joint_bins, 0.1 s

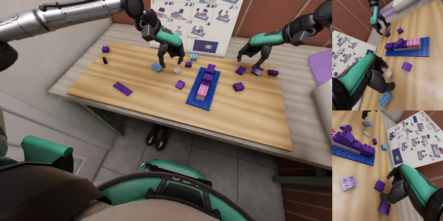R joints 65 33 -36 71 74 -79 -40, 634 -193 69, 1 0 -100, 52 86 0, 32, tips 15 14 124, 15 79 125, 6 43 74, -10 40 66, -22 39 59. L joints 101 54 -93 104 97 -52 -11, 526 112 100, -1 1 -100, -52 86 1, 32, tips 15 -14 124, 15 -79 125, 6 -44 74, -10 -40 66, -22 -39 60. Torso joints 210. Base. Camera 141 20 420, 46 16 -87, 25 -97 -4

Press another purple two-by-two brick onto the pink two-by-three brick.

128 128 128 128 128 128 128 83 128 128 128 128 128 128 128 128 128 128 128 128 128 128 128 129 136 126 132 121 130 140 85 128 128 128 128 128 128 128 128 128 128 128 128 128 128 128 128 128 128 128
